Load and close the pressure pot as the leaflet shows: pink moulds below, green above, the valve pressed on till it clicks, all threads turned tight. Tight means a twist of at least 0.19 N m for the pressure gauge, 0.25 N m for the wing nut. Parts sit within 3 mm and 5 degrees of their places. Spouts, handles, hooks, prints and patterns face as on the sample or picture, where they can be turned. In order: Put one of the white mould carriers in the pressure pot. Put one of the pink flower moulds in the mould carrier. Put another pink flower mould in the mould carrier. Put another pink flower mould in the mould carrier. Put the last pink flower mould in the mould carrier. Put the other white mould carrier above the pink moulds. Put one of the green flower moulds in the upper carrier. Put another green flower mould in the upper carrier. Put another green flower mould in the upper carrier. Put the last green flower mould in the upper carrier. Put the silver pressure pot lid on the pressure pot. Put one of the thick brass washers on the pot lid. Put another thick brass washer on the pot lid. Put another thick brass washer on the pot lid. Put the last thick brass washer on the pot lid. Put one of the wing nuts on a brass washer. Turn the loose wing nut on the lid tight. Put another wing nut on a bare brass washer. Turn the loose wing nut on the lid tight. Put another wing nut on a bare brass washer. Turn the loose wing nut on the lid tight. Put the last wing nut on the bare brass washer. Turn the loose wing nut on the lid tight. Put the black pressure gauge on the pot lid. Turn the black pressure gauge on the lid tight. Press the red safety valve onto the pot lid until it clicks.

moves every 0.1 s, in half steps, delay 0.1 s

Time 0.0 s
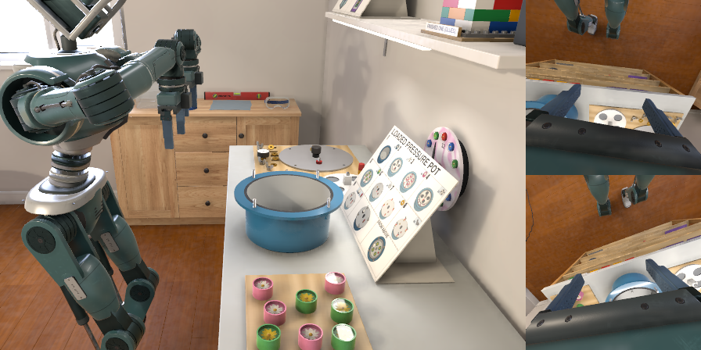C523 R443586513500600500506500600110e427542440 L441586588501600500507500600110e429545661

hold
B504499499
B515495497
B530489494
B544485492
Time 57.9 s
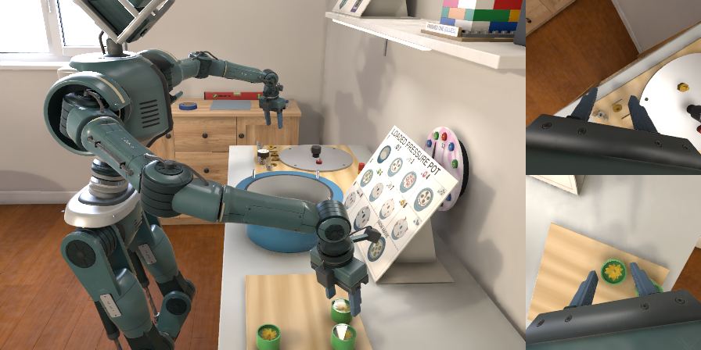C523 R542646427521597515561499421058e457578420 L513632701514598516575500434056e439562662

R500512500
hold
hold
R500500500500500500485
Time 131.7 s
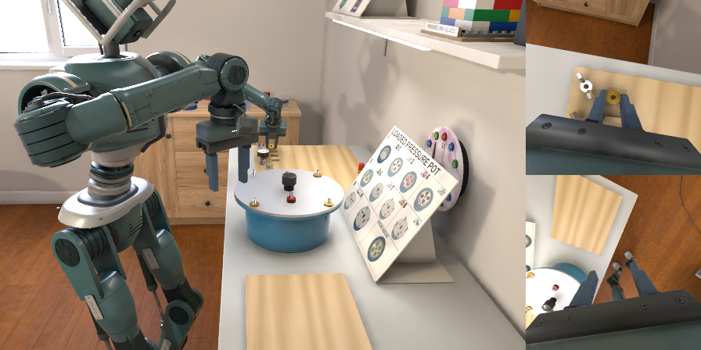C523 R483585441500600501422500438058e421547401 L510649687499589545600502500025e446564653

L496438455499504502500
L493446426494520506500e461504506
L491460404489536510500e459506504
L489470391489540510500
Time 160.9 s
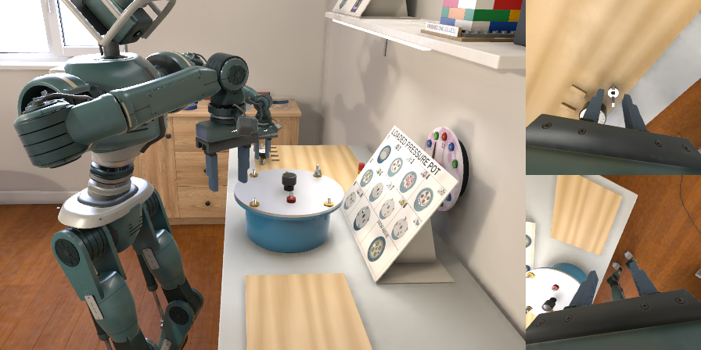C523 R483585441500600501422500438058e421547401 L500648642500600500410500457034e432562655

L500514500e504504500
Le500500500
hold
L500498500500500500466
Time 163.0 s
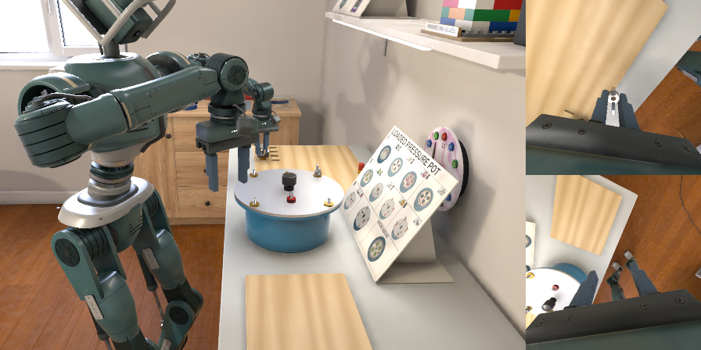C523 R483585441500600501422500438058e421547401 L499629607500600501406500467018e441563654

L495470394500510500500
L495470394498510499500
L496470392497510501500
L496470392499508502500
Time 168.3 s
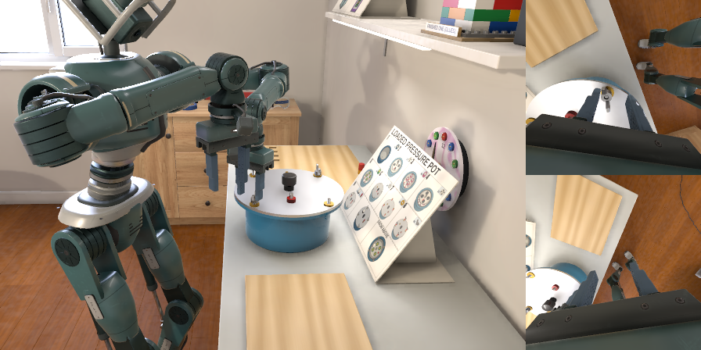C523 R483584441500600501422500438058e421547401 L490616494500600500417500556046e507556567

L461500508500478500500e499492497
L472502529502478501500
L486500541501478503500
L509502541502476501500
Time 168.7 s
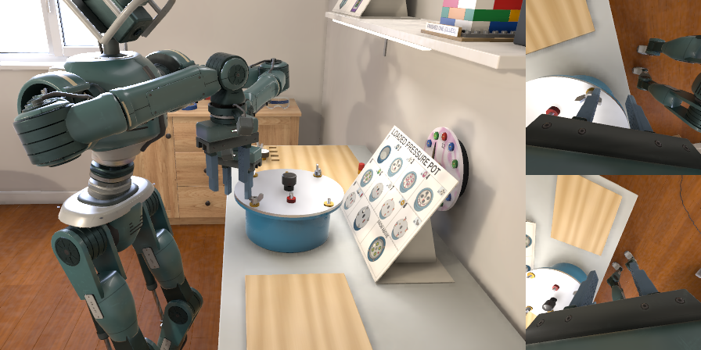C523 R483584441500600501422500438058e421547401 L483616496500600500409500542046e507555566

L527500532500476500500
L539500513500476500500
L540500493500476500500
L531502470501476498500
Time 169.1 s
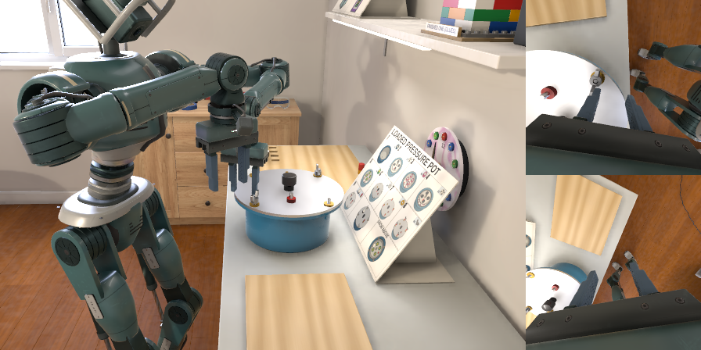C523 R483584441500600501422500438058e421547401 L488616501499600499403499526045e508555573

L522502455501478498500
L500502448500478500500
L481500448498478499500
L466500464498478499500
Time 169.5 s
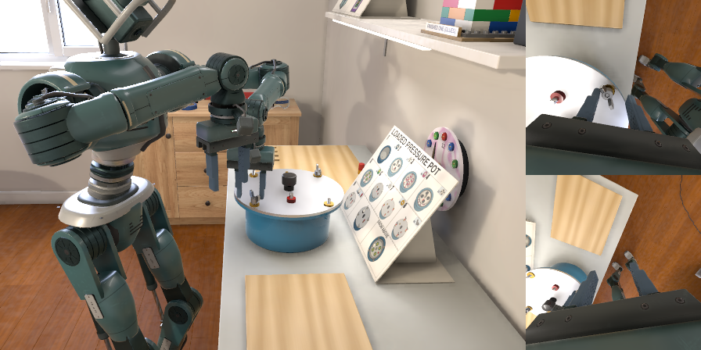C523 R483585441500600501422500438058e421547401 L491617492499600500400499509046e507555567

L460500484498478499500
L460500510499478502500
L467500529499478502500
L487500539500478500500
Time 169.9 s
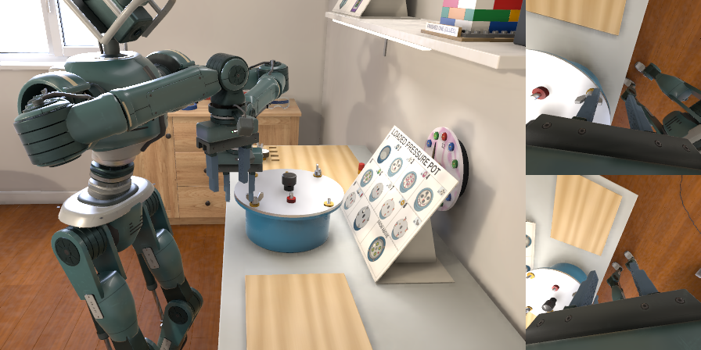C523 R483585441500600501422500438058e421547401 L484616491500600499400500491046e507555563

L506500542502478501500
L525500531502476501500
L537502512500476500500
L541502491501476498500
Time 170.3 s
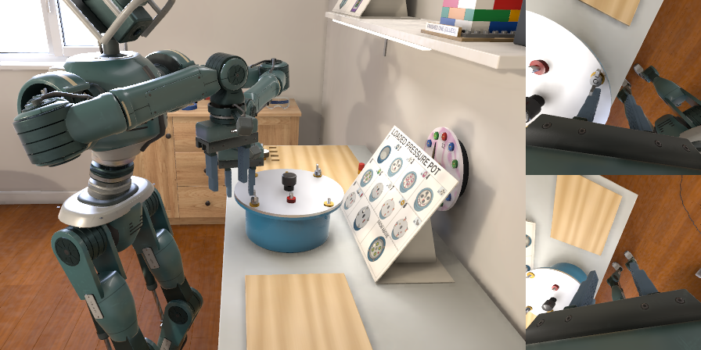C523 R483584441500600501422500438058e421547401 L486616497499600499403499476045e508555568

L542502472501476498500
L527500455500478500500
L509500446500478500500
L488500452500478500500e490496453
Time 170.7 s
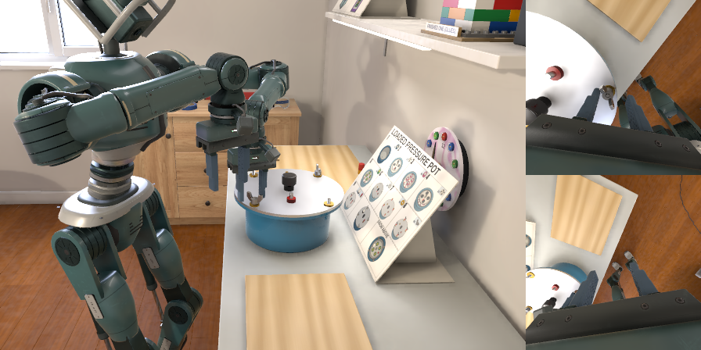C523 R483584441500600501422500438058e421547401 L493617491499600500408499460046e507556566

L472500465498478499500e491494463
L462500489498478499500e495492482
L457500511500478500500
L468500527500478500500
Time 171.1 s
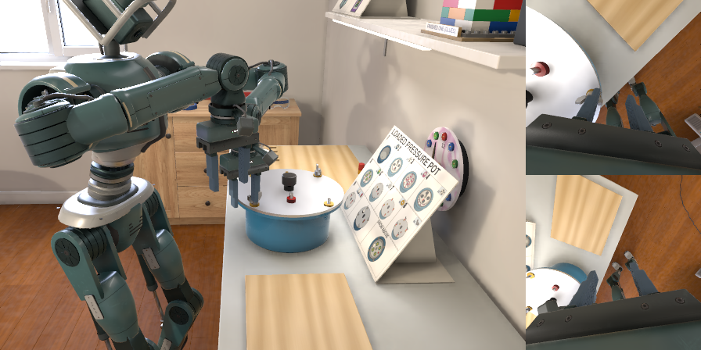C523 R483585441500600501422500438058e421547401 L487617486500600500416500445046e506555558

L482500539499478502500
L507500540500476500500
L527500532502476501500
L541502514502478501500
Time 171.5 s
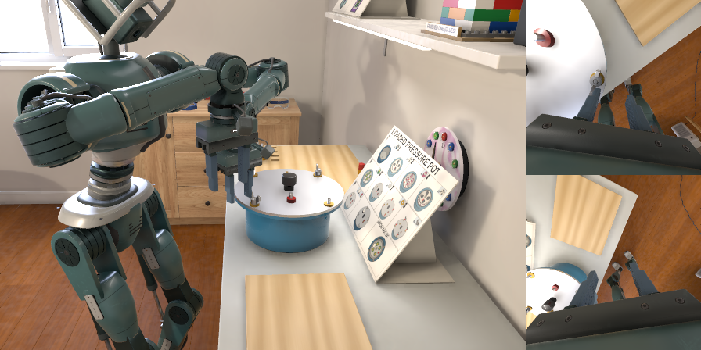C523 R483584441500600501422501438058e421547401 L486617492500600499426500432045e507554563

L548502495500478500500
L545502474501476498500
L537500457501476498500
L514500452500478500500
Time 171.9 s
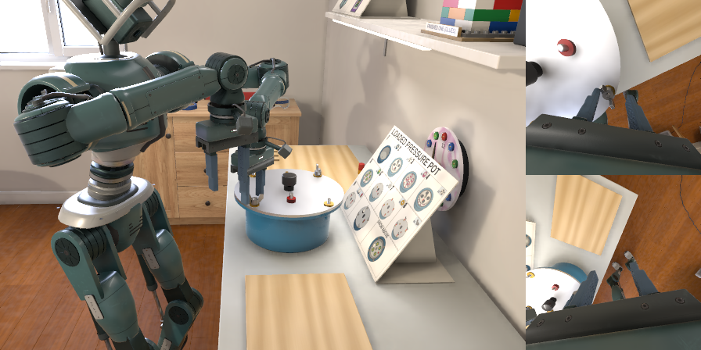C523 R483584441500600501422500438058e421547401 L494617491499600500439500421046e507554565

L492500457498478499500
L472500473498478499500
L459500486498478499500
L457500508500478500500
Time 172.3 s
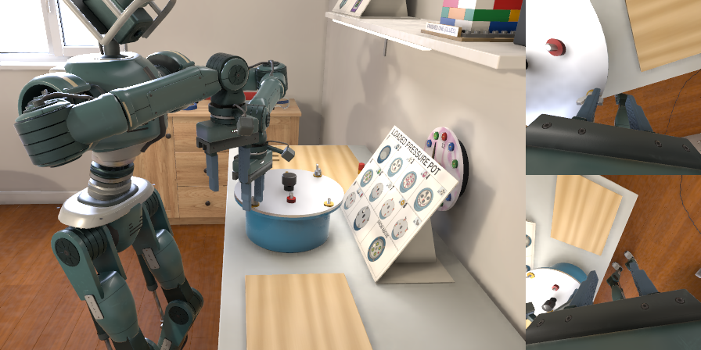C523 R483585441500600501422500438058e421547401 L492617484500600500453500412046e505555557

L465500525499478502500
L485500538500478500500
L507500540502476501500
L529500533502476501500
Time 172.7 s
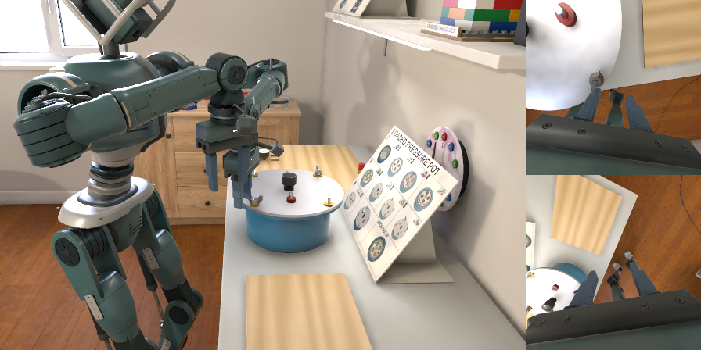C523 R483585441500600501422500438058e421547401 L487617488500600499468499405045e506554560

L544502521502476501500
L552502500500478500500
L551502488501478498500
L524502499
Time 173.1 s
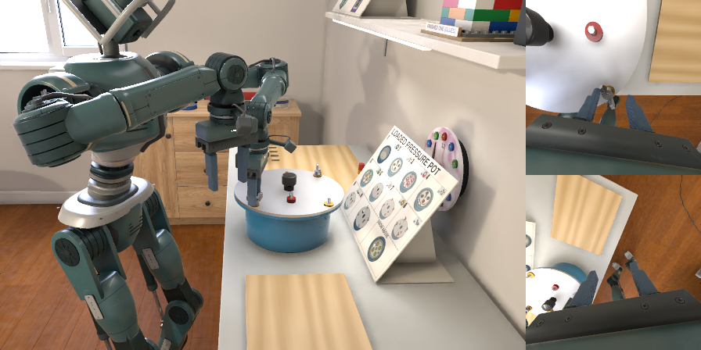C523 R483584441500600501422500438058e421547401 L496617491500600500484499401046e507554565

L494504520500496500500
L482512524
L483518515
L488514504
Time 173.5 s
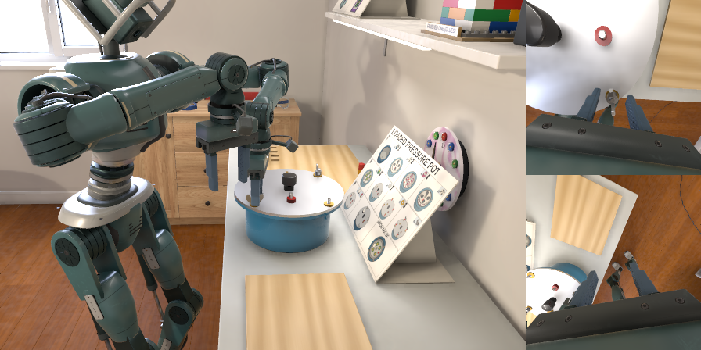C523 R483584441500600501422500438058e421547401 L495619494500600500488500401046e507555567

hold
hold
L500500500500500500460
L500500500500500500460
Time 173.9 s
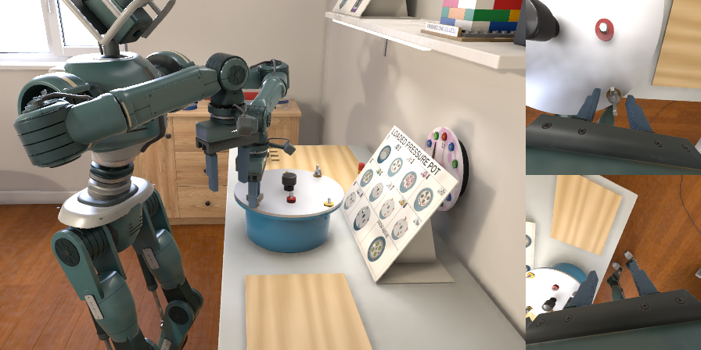C523 R483585441500600501422500438058e421547401 L494620494500600500488500401045e507555567

L500500500500500500460
hold
hold
L502500501
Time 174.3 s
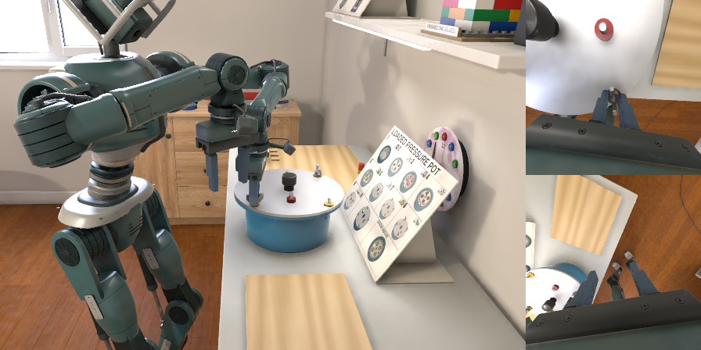C523 R483585441500600501422500438058e421547401 L494620494500600500488500401018e507555567

hold
hold
L502500501500542500500
L502500501500584500500
L502500501500602500500
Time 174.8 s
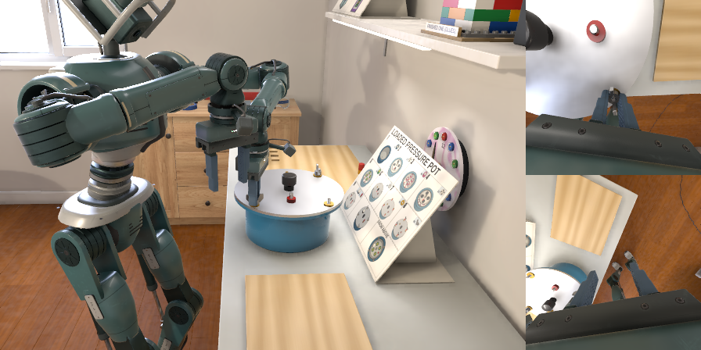C523 R483585441500600501422500438058e421547401 L494620494500600500469500405018e507556567

L502500501500604500500e499500497
L500500500500604500500
L500500500500604500500
L500500500500604500500
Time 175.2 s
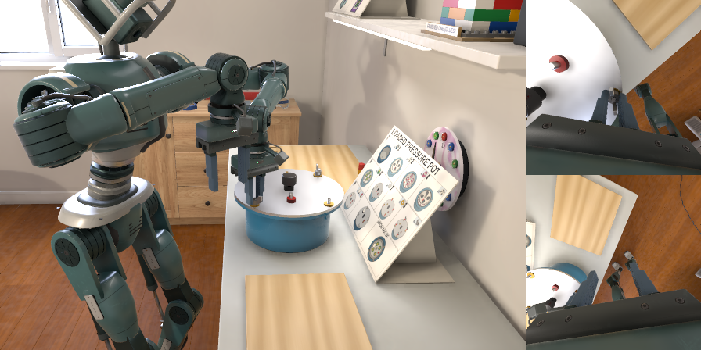C523 R483585441500600501422500438058e421547401 L494620494500600500412500452018e507556567

L500500500500606500500
L500500500499606502500
L498500499499598502500
L498500499500564500500
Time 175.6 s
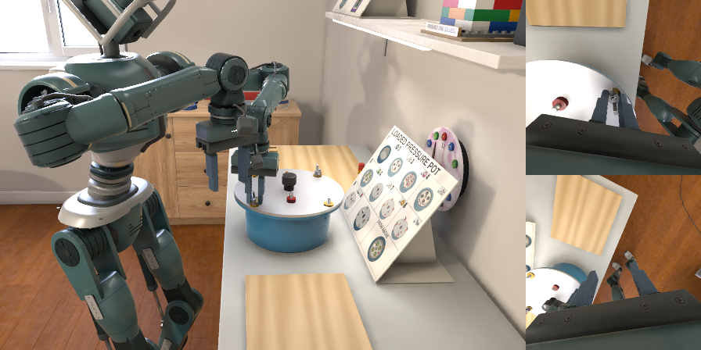C523 R483585441500600501422500438058e421547401 L495620494500600500403500524018e508557568

hold
hold
hold
L500500500502504501515
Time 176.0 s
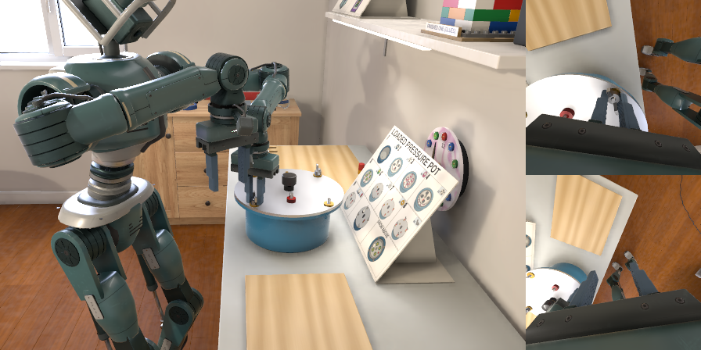C523 R483585441500600501422500438058e421547401 L495620494500600500409500541019e508558568

hold
L500500500
L500500500499502502500
hold
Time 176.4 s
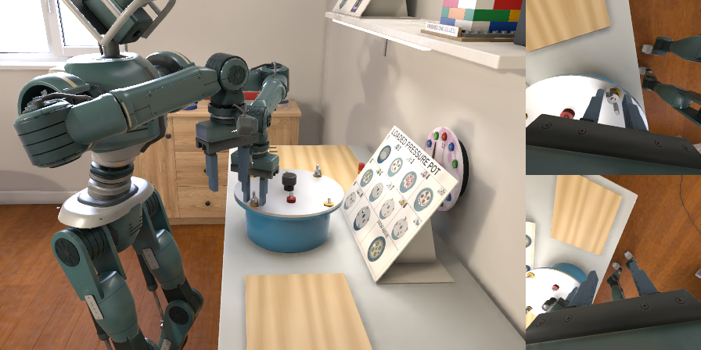C523 R483585441500600501422500438058e421547401 L494620494500600500409500542034e507557567

hold
hold
L499488502
L501474506
L501458520e500470522
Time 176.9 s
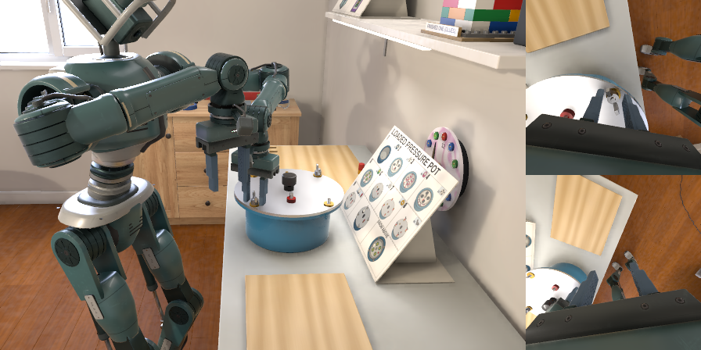C523 R483585441500600501422500438058e421547401 L494620494499600500410499543034e508557568

L502452542500496500500
L501466572500488500500
L502486596500480500500
L504500608500478500500
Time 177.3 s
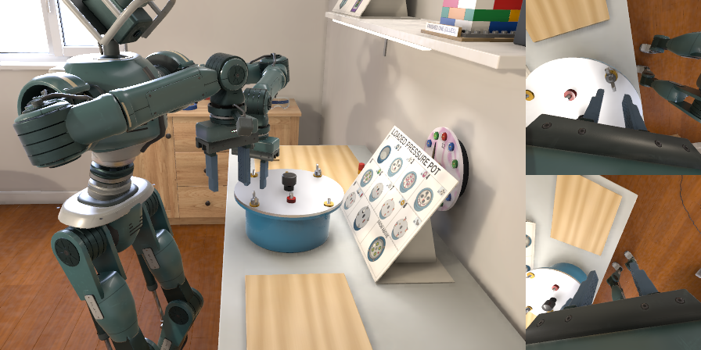C523 R483585441500600501422501438058e421547401 L494611503500600500408500539034e508552577

L505506610502478501500
L504508612502480501500
L504508612502482501500
L502510611500482500500
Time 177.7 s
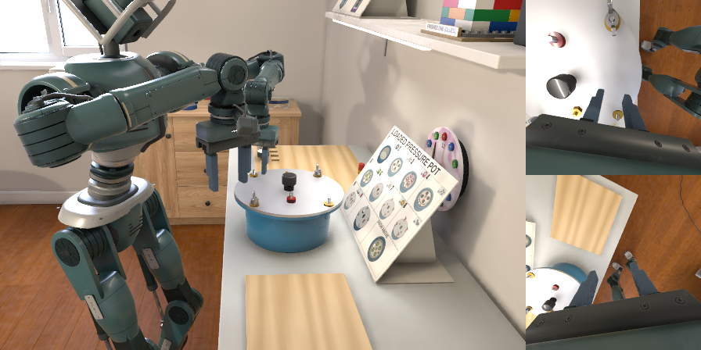C523 R483585441500600501422501438058e421547401 L495612526500600499403500525034e504553601

L502512611500484500500
L503514609502482501500
L505516610502480501500
L503520609502478501500
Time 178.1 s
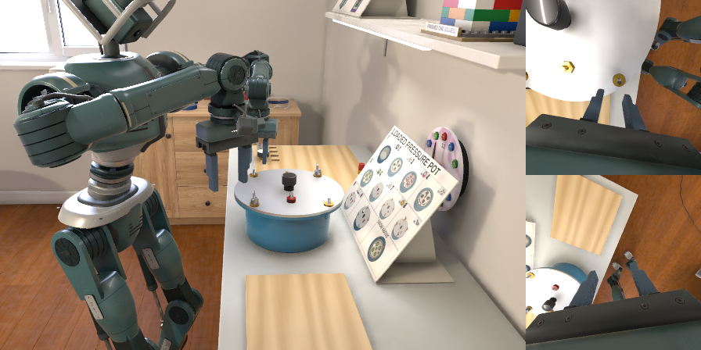C523 R483585441500600501422501438058e421547401 L496614549500600499401500512034e492557625

L503522609503478499500
L504524608501480498500
L504524608500480500500
L503524609500480500500
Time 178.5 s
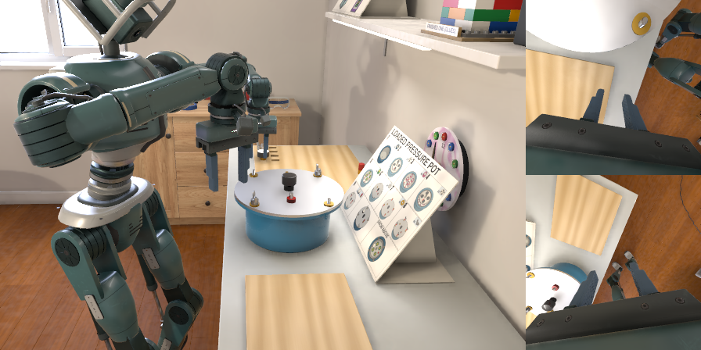C523 R483585441500600501422501438058e421547401 L496619572500600500400500496034e471561643

L505524610502480501500e395514542
L504524608502482501500e401516529
L504524608500482500500
L504524608501482498500
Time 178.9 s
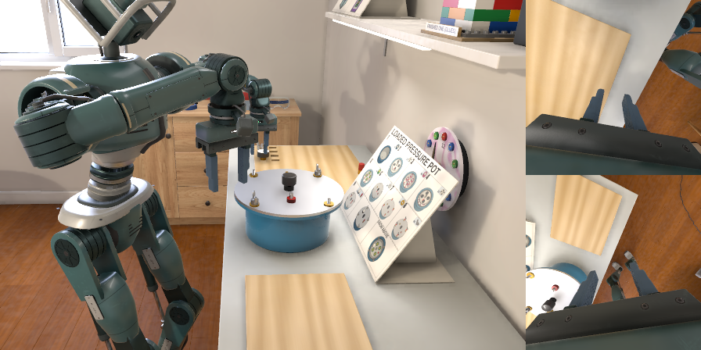C523 R483585441500600501422500438058e421548401 L497624596500600499402499482034e448563653

L503526609503480499500
L504524608503480499500e437504505
L504524608500480500500e450508501
L504524608500482500500e460504500
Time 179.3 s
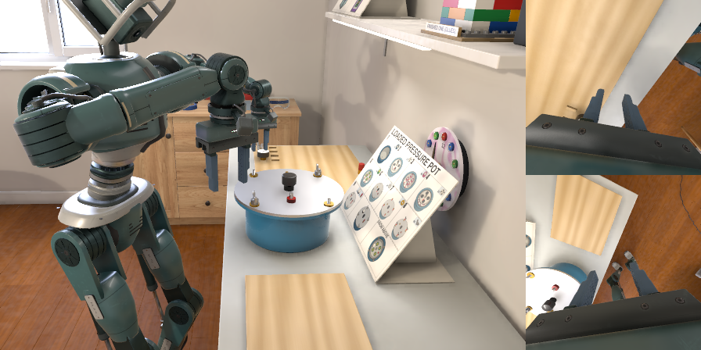C523 R483585441500600501422500438058e421547401 L497629619500600500405500468034e432564655

L505524610501482498500e469500499
L503524609503480499500e477502499
L503524609502480501500e488502500
L504524608500482500500e503504499
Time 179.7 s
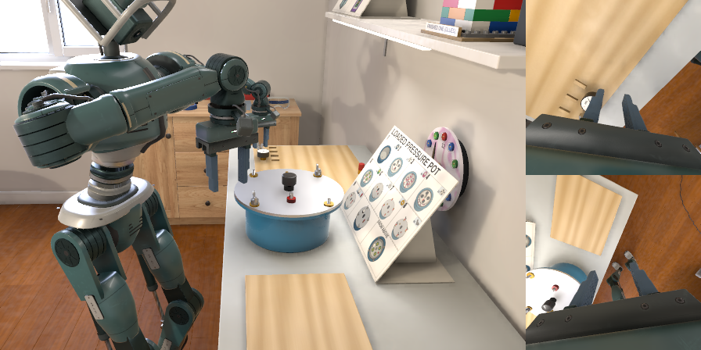C523 R483585441500600501422500438058e421548401 L498635642500600500411500455034e425565654

L504524608501482498500e507508500
L504522598503482499500e512504500
L504520586503484499500e521502501
L502514563502488501500e514502500
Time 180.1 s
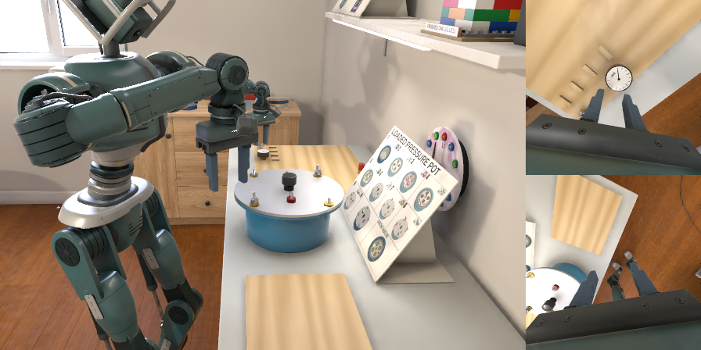C523 R483585441500600501422500438058e421547401 L498640664500600499417500444034e426566654

L502508542
L502502518501498498500
hold
L499500502
